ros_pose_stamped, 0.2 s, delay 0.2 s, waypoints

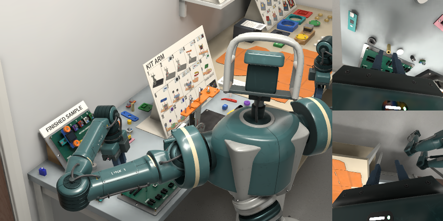R 271 -411 959, 0 0 -100, -84 55 0, 40. L 263 343 858, -13 -16 -98, 77 -64 0, 25. Base. Camera -1003 693 1935, 78 -31 -54, -37 -93 0
right_pose: {position: {x: 0.2711, y: -0.4109, z: 0.9590}, orientation: {x: -0.475, y: 0.880, z: -0.001, w: 0.002}}
right_gripper: {position: 0.0403}
left_pose: {position: {x: 0.2629, y: 0.3426, z: 0.8582}, orientation: {x: 0.901, y: 0.421, z: -0.093, w: 0.046}}
left_gripper: {position: 0.0254}
base: {forward: 0.0000, left: 0.0000, turn_left: 0.000}

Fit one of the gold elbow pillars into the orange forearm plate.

right_pose: {position: {x: 0.2714, y: -0.4100, z: 0.9586}, orientation: {x: -0.478, y: 0.878, z: -0.001, w: 0.001}}
left_pose: {position: {x: 0.2660, y: 0.3412, z: 0.8375}, orientation: {x: 0.903, y: 0.419, z: -0.091, w: 0.044}}
base: {forward: 0.0000, left: -0.0001, turn_left: 0.000}
